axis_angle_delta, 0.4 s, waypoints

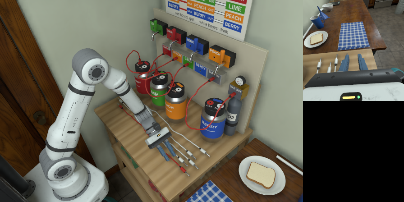R 380 -304 117, -25 -76 -60, -95 32 -2, 26. Base. Camera -83 -614 966, 57 47 -67, 56 -82 -9

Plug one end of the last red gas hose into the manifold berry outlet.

position: 3.6 -2.1 -7.0; rotation: -0.10 0.78 0.62 2.0
base: 0.0 0.0 0.0
